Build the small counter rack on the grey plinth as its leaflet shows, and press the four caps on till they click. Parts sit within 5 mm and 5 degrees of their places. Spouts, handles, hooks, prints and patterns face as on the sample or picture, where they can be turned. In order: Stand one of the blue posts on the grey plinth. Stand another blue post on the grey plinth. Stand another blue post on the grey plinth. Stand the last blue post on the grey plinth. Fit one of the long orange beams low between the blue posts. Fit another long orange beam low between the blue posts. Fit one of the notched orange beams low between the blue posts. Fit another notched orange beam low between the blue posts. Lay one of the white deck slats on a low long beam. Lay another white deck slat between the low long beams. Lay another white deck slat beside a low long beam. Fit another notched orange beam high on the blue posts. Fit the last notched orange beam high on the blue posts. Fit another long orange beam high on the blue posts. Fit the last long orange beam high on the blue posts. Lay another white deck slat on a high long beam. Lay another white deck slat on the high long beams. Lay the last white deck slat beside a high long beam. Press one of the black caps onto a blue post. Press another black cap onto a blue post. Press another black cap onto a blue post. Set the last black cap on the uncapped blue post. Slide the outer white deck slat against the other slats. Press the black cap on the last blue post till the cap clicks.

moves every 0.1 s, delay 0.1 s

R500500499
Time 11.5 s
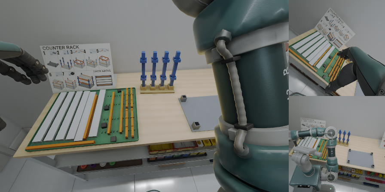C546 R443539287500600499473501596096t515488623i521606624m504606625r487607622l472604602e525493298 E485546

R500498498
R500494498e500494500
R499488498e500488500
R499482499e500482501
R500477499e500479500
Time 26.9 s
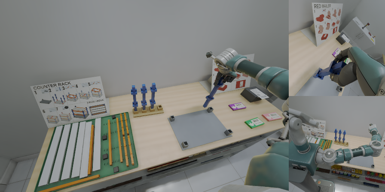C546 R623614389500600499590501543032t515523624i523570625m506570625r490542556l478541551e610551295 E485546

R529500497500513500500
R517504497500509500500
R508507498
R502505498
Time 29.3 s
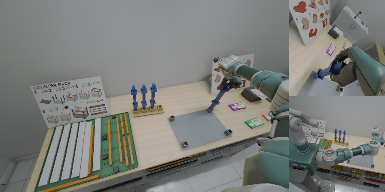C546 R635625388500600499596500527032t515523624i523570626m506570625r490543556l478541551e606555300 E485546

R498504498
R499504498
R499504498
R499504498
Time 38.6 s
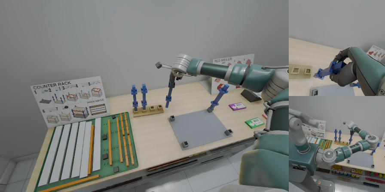C546 R549614386499600500525500597032t516522624i525569626m507569625r490542556l478542551e601549304 E485546

R542498488500520500500e514499485
R542498487500520500500
R542499487500519500500
R541499486499519499500
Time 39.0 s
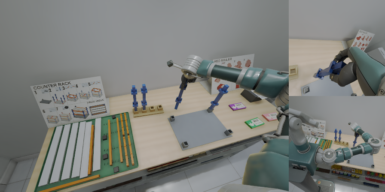C546 R567614382499600500551500586032t516522624i525569626m507569625r490542556l478542551e607549298 E485546

R542499486499519500500
R545498484500519500500
R548499480500518500500
R550498476500516499500
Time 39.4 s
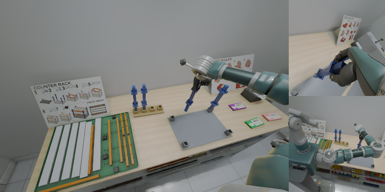C546 R584614377499600499572501569032t516522624i525569626m507569625r490542556l478542551e613551291 E485546

R550498474500513499500
R550498474500512500500
R550499473500511500500
R550499472500511500500
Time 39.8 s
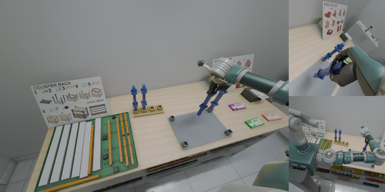C546 R608614367499600500586501552032t516522624i525569626m507569625r490542556l478542551e621554277 E485546

R549499470500511499500
R547499467500511499500
R545499466500511500500
R544498465500511500500e506508468
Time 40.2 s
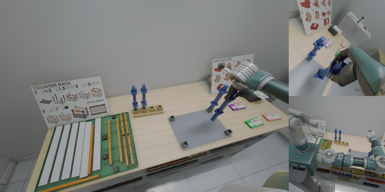C546 R625614356500600500592500540032t516522624i525569626m507569625r490542556l478542551e625555266 E485546

R543499466500510500500e505510471
R536500471500509500500
R528501477500507500500
R516504486500504499500
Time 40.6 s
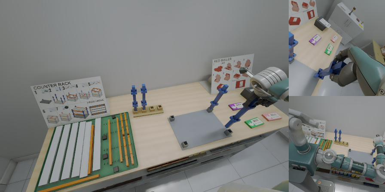C546 R644614343499600500597501525032t516522624i525569626m507569625r490542556l478542551e627559253 E485546

R507507493
R501506498
R500502499
R499499499500501500500
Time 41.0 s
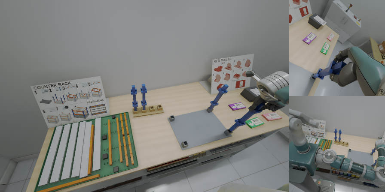C546 R648616340500600500597500523032t516522624i525569626m507569625r490542556l478542551e627559252 E485546

hold
hold
hold
hold
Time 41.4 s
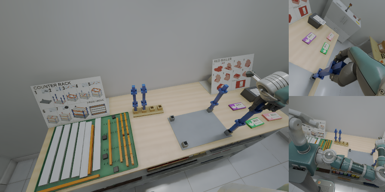C546 R648616340500600500598501522032t516522624i525569626m507569625r490542556l478542551e627559252 E485546

hold
R499499500
hold
hold
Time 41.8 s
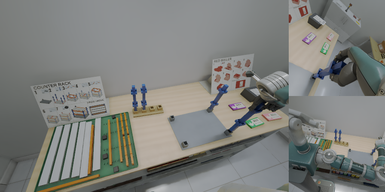C546 R648616341500600500598501522032t516522624i525569626m507569625r490542556l478542551e627559252 E485546

hold
R498499498500499500500
R496501498500498500500
R495503497500498500500
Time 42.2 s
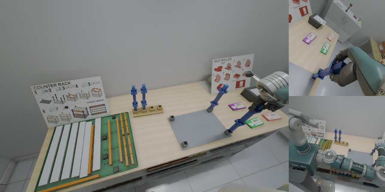C546 R648616341499600500597501523032t516522624i525569626m507569625r490542556l478542551e627559252 E485546

R496504498
R498504498
R499505499t506539484i496478492m498481493r500501499
R499505499
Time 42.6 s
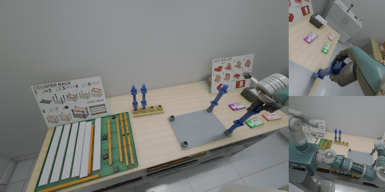C546 R647619340499600500597501524032t516522624i524569626m506569625r490542556l478542551e627559252 E485546

R499505499
R499505498
R499506498
R499507499
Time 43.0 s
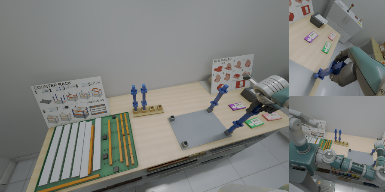C546 R647621340499600500597501524032t516522624i523569626m505569625r490543556l478542551e628559252 E485546

R499507499
R499506499
R499505499
R499506499
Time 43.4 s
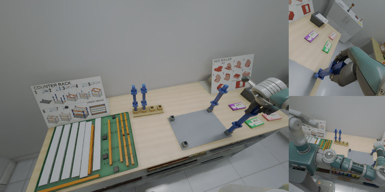C546 R647623340499600500597501524032t516522624i523569626m505569625r490543556l478542551e627558252 E485546

R499506499t504539484i498478493m500482493
R499506499
R499505499
R499505499500500500500
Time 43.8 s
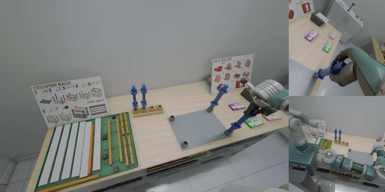C546 R647626340499600499597501524032t516522624i523569626m506569625r490543556l478542551e627558253 E485546

R499505499
R499504499
R499502499
hold
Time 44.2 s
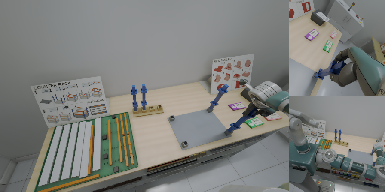C546 R647628340499600499597501524032t516522624i523569626m506569625r490543556l478542551e627558253 E485546

hold
Rt503538486i498479493m500483493
Rt501519495i499490497m500491497
Rt501500500i499500500m499500500
Rt500499500i500501500m500501500
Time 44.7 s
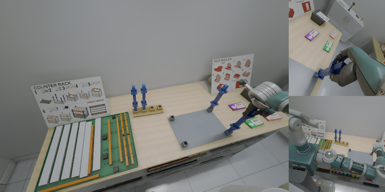C546 R647628340499600499597501524033t516522624i523569626m506569625r490543556l478542551e627558253 E485546

Rt500499500i500502500m500502500
Rt500499500i500502500m500502500
Rt500498500i500503500m500503500
Rt500494500i500507500m500507500r500499502l500499501
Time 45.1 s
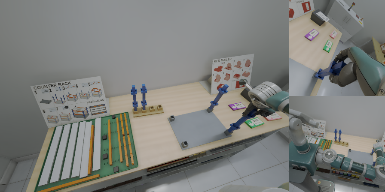C546 R647628340499600499597501524039t516519624i523572626m506572626r490543556l478542551e627558254 E485546

Rt499496500i500506500m500505500r500498506l501498505
Ri500503500r500499504l500499504
Rm501501500r500499507l501498504
R499495499t500501500l501498503
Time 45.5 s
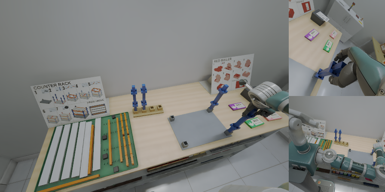C546 R647628340499600499597501524049t515515624i523578626m506578626r490541561l478540555e627558254 E485546

R499489499r500499504l501499503e500503497
R498476499e500504496
R496463500r500500501e500504498
R488459505t500498500i501502500m500502500l500500501
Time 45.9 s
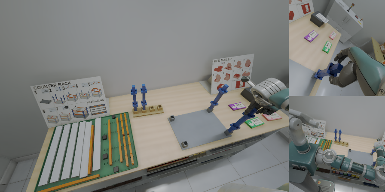C546 R647622341499600499597501524048t515516624i523578626m507578626r490540565l479539558e627559252 E485546

R476466512
R463478521
R454490528
R449497531500501500500
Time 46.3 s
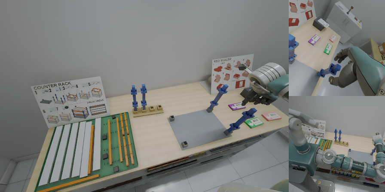C546 R634610349499600500597501524051t515514624i524580626m507580626r490540566l479538559e626557261 E485546

R448499531
R448499530500501500500
R447499527
R446498525
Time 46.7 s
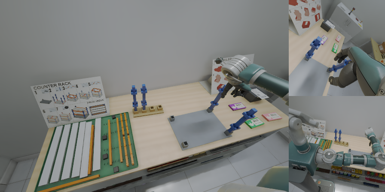C546 R616610359500600499597501523051t515514624i524580626m507580626r490540566l479538559e622554274 E485546

R445498523e476490543
R445498522500501500500
R444498521
R444499519
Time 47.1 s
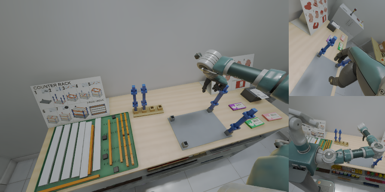C546 R591609370500600499598500522051t515514624i524580626m507580626r490540566l479538559e610549295 E485546

R443499518
R443498516
R442499514500501500500
R442499513
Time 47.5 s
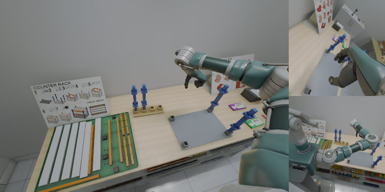C546 R568609377500600499598500521051t515514624i524580626m507580626r490540566l479538559e595548309 E485546

R441499512e457498529
R441498511e455496526
R441498509
R441499508
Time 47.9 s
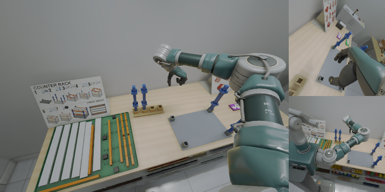C546 R544608382500600499598500521051t515514624i524580626m507580626r490540566l479538559e577546320 E485546

R440499505e449496518
R440499503500501500500e447494514
R440498503e443492511
R444499502e445495507
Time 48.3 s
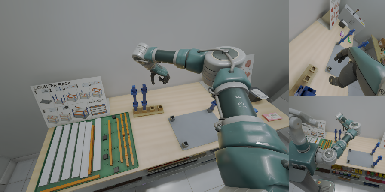C546 R520609385500600499598500520051t515514624i524580626m507580626r490540566l479538559e556545326 E485546

R449498502
R462500500
R477503499
R490503499
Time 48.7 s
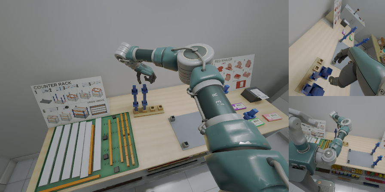C546 R505609386500600499598500520051t515514624i524580626m507580626r490540566l479538559e542544327 E485546

hold
hold
hold
R499500499501501500500
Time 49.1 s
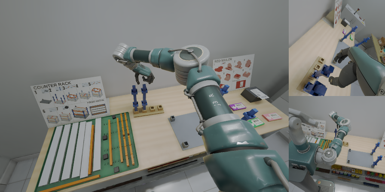C546 R504609386500600499598500520051t515514624i524580626m507580626r490540566l479538559e539545327 E485546

R500504500
R501508501
R501516501
R500523500
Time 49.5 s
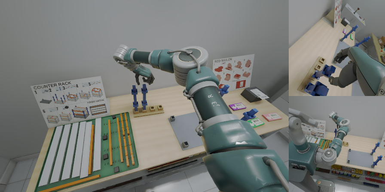C546 R504612387500600500598500519051t515514624i524580626m507580626r490540566l479538559e539546327 E485546

R499528498
R499528498
R499523498
R499515498
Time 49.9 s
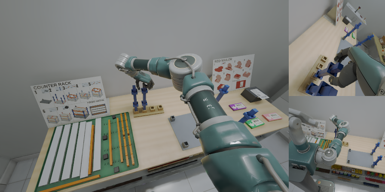C546 R504623387500600500598500519051t515514624i524580626m507580626r490540566l479538559e538552327 E485546

R499507498
hold
hold
Rt500503500i500497500m500497500
Rt500505500i500494500m500494500
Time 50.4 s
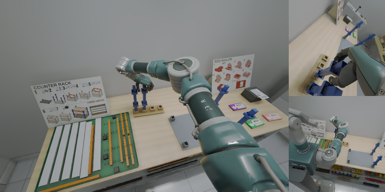C546 R504626387500600500598500519051t515514624i524580626m507580626r490540566l479538559e537555327 E485546

Rt500505500
Rt500505500i500493500m500494500
Rt500504500i500493500m500494500
Rt500504500i500493500m500494500
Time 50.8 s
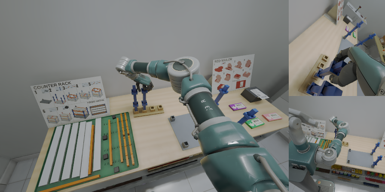C546 R504626387500600500598500519038t515520625i524572626m507573626r490540566l479538559e537555327 E485546

Rt500499500i499498500m500497500
Rt501515497i499492498m499494498r500500499l500501499
Rt502531491i498486496m499488495r500500497l500501498
Rt504541484i498480493m499483492l501500497
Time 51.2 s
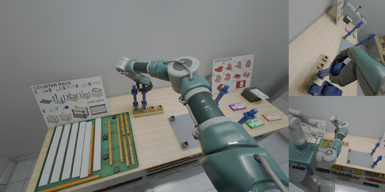C546 R504626387500600500598500519035t515519625i524569626m506569626r490540566l479539559e537555327 E485546

Rt504539485r500500497l501501497
R499496498t504540485i497478493m499481492r500500497
R499492498r500500497l500500498
R500484498r500500497l500500498
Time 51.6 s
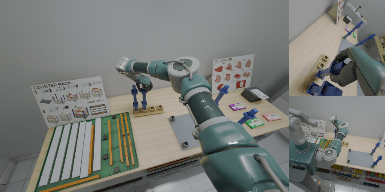C546 R504625387500600500598500519032t515522624i524569626m506569625r490540561l479540555e537554327 E485546

R500478498
R500474498t505540484r500501497l500501498
R499474498
R499483498
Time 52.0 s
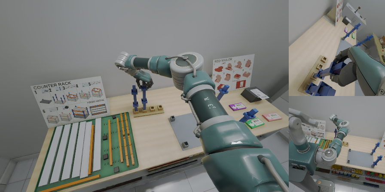C546 R504617387500600500598500519032t515522624i524569626m505569625r491541558l479540553e539549327 E485546

R499492498r499501499l500501499
hold
hold
Rr500501499
hold
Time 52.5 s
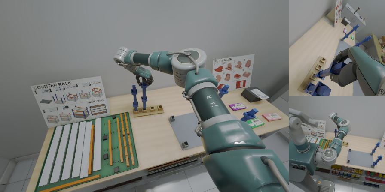C546 R504614387500600500598500519032t515522624i524569626m505569625r490542556l478542551e539548327 E485546

R500500497
hold
hold
hold
R501494498
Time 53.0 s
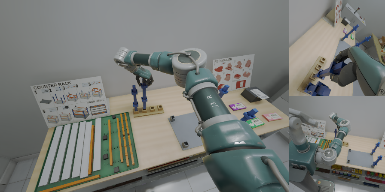C546 R504614386500600500598500519032t515522624i524569626m505569625r490542556l478542551e539548327 E485546

R503489497
R511486494
R521489490
R534495486501499500500
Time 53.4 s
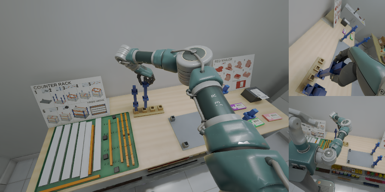C546 R507610385500600500598500519032t515522624i524569626m505569625r490542556l478542551e542546327 E485546

R544500483
R548503482500498501500
R549503481500498501500
R548503480500498500500
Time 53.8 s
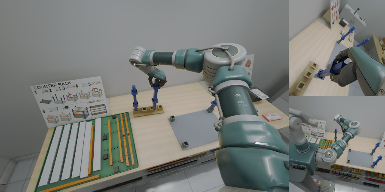C546 R527611378499600501598501522032t515522624i524569626m505569625r490542556l478542551e566543323 E485546

R548503480
R548504481500499500500
R547503482500499500500
R542503484500498500500
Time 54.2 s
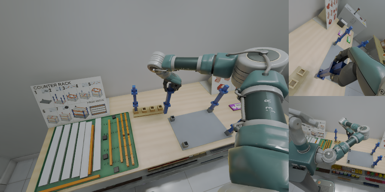C546 R545613372498600501597501523032t515522624i524569626m505569625r490542556l478542551e581543318 E485546

R533504486
R520507490
R508508495
R501506498
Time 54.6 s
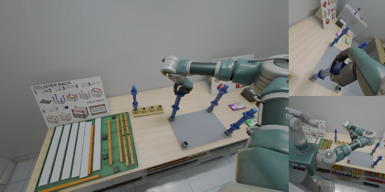C546 R556615368498600501597502525032t515522624i524569626m505569625r490542556l478542551e593544311 E485546

hold
hold
R500499498501500500500
hold
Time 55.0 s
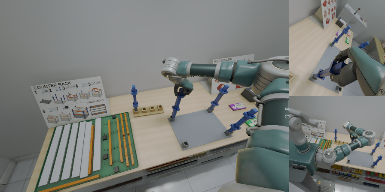C546 R557616367498600501597501525032t515522624i524569626m505569625r490542556l478542551e594545310 E485546

hold
hold
R498500498
R498502497
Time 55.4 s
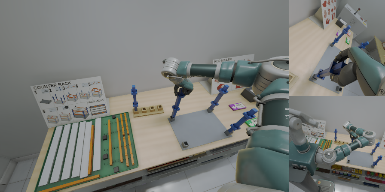C546 R557616368498600501597501525032t515522624i524569626m505569625r490542556l478542551e594545310 E485546

R498504497
R498504498
R499504499
R499504499
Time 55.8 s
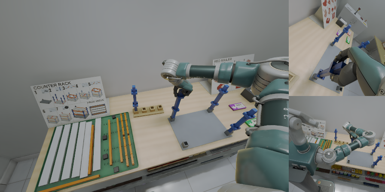C546 R556618367498600501597501525032t515522624i524569626m505569625r490542556l478542551e594545311 E485546

R499505498
R499505498
R499505498
R499505499
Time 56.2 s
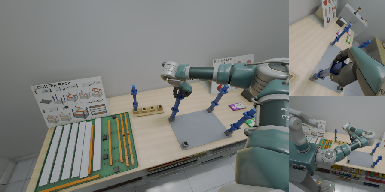C546 R557621367498600501597501525032t515522624i524569626m505569625r490542556l478542551e593547311 E485546

R499505499
R499504499
R499504498
R499504498
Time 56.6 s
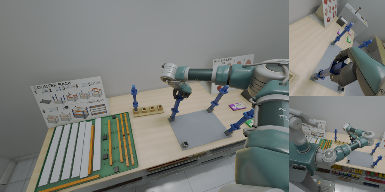C546 R557623367498600501597501525032t515522624i524569626m505569625r490542556l478542551e593547311 E485546

R499505498
R500505499
R500505499
R499504499
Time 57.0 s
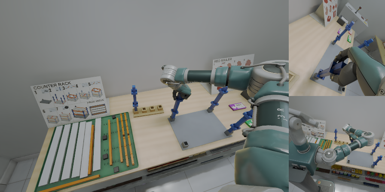C546 R557625367498600501597501525032t515522624i524569626m505569625r490542556l478542551e593548312 E485546

R499504499
R499504498
Rt504539485i497477492m500482493r500501500
R499500498
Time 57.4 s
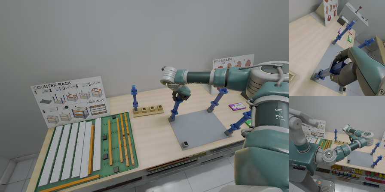C546 R557628367498600501597501525032t515522624i524569626m505569625r490542556l478542551e592549312 E485546

hold
hold
Rt502521495i499488497m500490497
Rt501500500i500499500m500499500
Rt500499500i500501500m500501500
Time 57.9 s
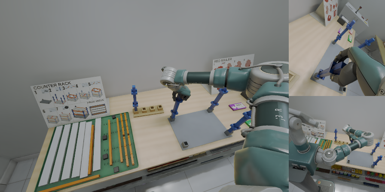C546 R557628367498600501597501525034t515520625i524569626m506570626r490543556l478542551e592549312 E485546

Rt500499500i500502500m500502500
Rt500500499i500502500m500502500
Rt500499500i500503500m500502500
Rt500494500i500508500m500507500r500498503l500499501
Rt500495500i500507499r500499503l501497503
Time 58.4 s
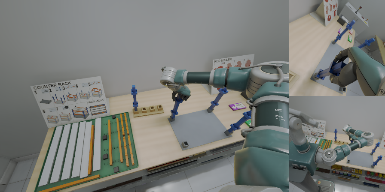C546 R557627367498600501597501525040t515518624i524573626m506573626r490543556l478542551e592549312 E485546

R499500499t500498500i500504499r500498506l501498505
Rm500501500r500499505l500499503
R499497498r500500504l500500502e498496501
R499492498r500500502l500500502
